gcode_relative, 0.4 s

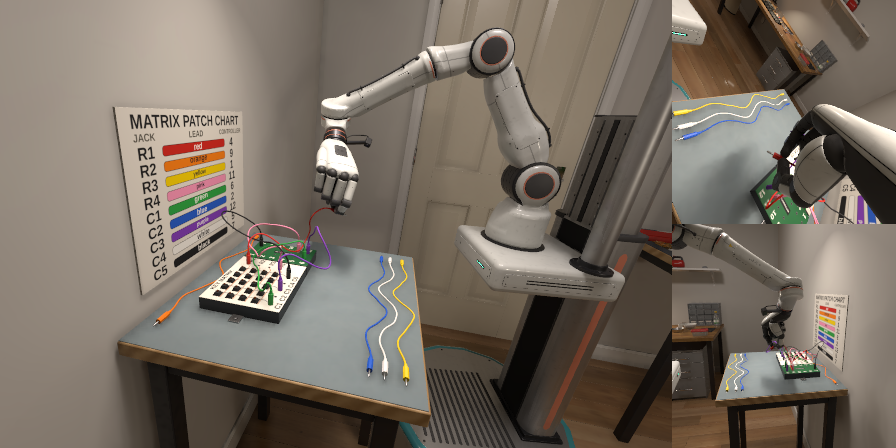R 595 67 154, 15 7 -99, -30 96 2, 0, tips 25 53 154, 27 77 156, 9 64 89, -14 62 79, -32 59 72. Base. Camera 587 861 413, 0 -94 -34, -100 -3 9

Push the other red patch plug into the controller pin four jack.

G91 G1 X57.5 Y20.2 Z30.5 A7.2 B-19.9 C4.8 S0.6
M100 (thumb) 0.5 1.1 -0.6
M100 (index) 0.6 -1.2 -0.5
